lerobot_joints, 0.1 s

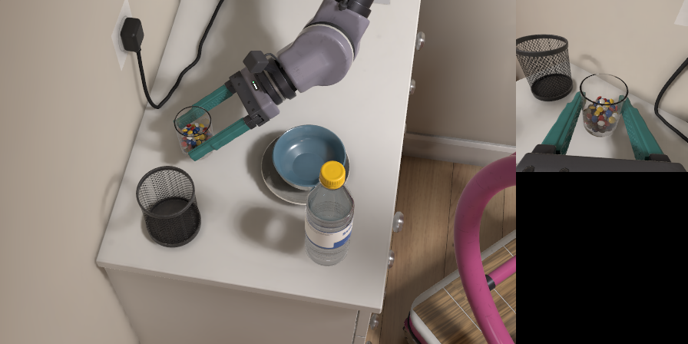R joints -15 82 53 96 -14 -33 140, 619 582 906, 16 92 -36, 98 -17 -1, 53. Camera -31 845 1933, 45 -26 -86, -56 -83 -4
{"j1.pos": -15.5, "j2.pos": 82.0, "j3.pos": 52.9, "j4.pos": 96.0, "j5.pos": -13.8, "j6.pos": -33.0, "j7.pos": 139.9, "grip.pos": 67}

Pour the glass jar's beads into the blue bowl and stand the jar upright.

{"j1.pos": -17.9, "j2.pos": 71.8, "j3.pos": 49.1, "j4.pos": 100.4, "j5.pos": -3.8, "j6.pos": -29.6, "j7.pos": 138.9, "grip.pos": 54}
